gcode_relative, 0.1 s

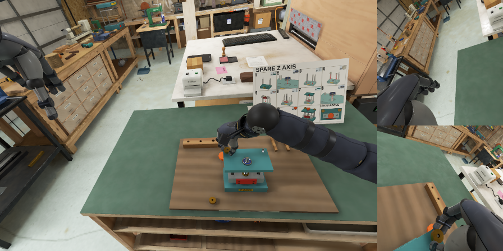R 525 -151 170, 0 1 -100, 100 8 0, 17, tips 15 30 124, 24 63 125, 6 63 126, -10 41 57, -22 41 52. L 583 222 497, 0 0 -100, -100 0 0, 96, tips 15 12 123, 21 -106 124, 4 -106 125, -13 -107 122, -28 -104 102. Base. Camera 188 97 646, 72 -26 -64, -44 -89 -13

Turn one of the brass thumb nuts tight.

T1 G91 G1 X0.0 Y0.0 Z0.0 A0.3 B0.2 C-10.8 S2.4
T1 M100 (ring) -0.9 1.0 -1.4
T1 M100 (little) -0.3 1.0 -0.6
